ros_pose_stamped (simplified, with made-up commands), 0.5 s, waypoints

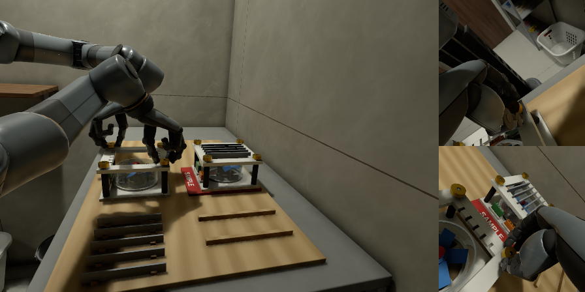R 529 46 938, 0 -1 -100, 94 35 0, 19, tips 17 31 123, 25 65 125, 6 69 124, -13 40 64. L 389 186 936, 0 0 -100, 100 0 0, 20, tips 16 -28 124, 25 -65 125, 6 -64 124, -13 -41 63. Base. Camera 500 -568 1171, 26 92 -31, 97 -25 7
right_pose: {position: {x: 0.5290, y: 0.0457, z: 0.9379}, orientation: {x: 0.572, y: 0.820, z: -0.002, w: 0.004}}
right_gripper: {position: 0.0194}
right_thumb: {thumb_x: 0.0170, thumb_y: 0.0308, thumb_z: 0.1232}
right_index: {index_x: 0.0251, index_y: 0.0649, index_z: 0.1251}
right_middle: {middle_x: 0.0056, middle_y: 0.0686, middle_z: 0.1244}
right_ring: {ring_x: -0.0132, ring_y: 0.0404, ring_z: 0.0641}
left_pose: {position: {x: 0.3893, y: 0.1855, z: 0.9359}, orientation: {x: -0.707, y: -0.707, z: -0.001, w: 0.001}}
left_gripper: {position: 0.0201}
left_thumb: {thumb_x: 0.0164, thumb_y: -0.0280, thumb_z: 0.1237}
left_index: {index_x: 0.0252, index_y: -0.0654, index_z: 0.1255}
left_middle: {middle_x: 0.0056, middle_y: -0.0640, middle_z: 0.1243}
left_ring: {ring_x: -0.0132, ring_y: -0.0406, ring_z: 0.0630}
base: {forward: 0.0000, left: 0.0000, turn_left: 0.000}

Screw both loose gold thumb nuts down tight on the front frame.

right_pose: {position: {x: 0.5301, y: 0.0413, z: 0.9359}, orientation: {x: 0.136, y: 0.991, z: -0.004, w: 0.003}}
right_gripper: {position: 0.0162}
right_thumb: {thumb_x: 0.0170, thumb_y: 0.0325, thumb_z: 0.1232}
right_index: {index_x: 0.0249, index_y: 0.0637, index_z: 0.1248}
right_middle: {middle_x: 0.0056, middle_y: 0.0648, middle_z: 0.1245}
right_ring: {ring_x: -0.0132, ring_y: 0.0404, ring_z: 0.0672}
left_pose: {position: {x: 0.3874, y: 0.1860, z: 0.9368}, orientation: {x: -0.304, y: -0.953, z: 0.000, w: 0.001}}
left_gripper: {position: 0.0131}
left_thumb: {thumb_x: 0.0163, thumb_y: -0.0325, thumb_z: 0.1237}
left_index: {index_x: 0.0244, index_y: -0.0595, index_z: 0.1245}
left_middle: {middle_x: 0.0056, middle_y: -0.0617, middle_z: 0.1243}
left_ring: {ring_x: -0.0132, ring_y: -0.0406, ring_z: 0.0670}
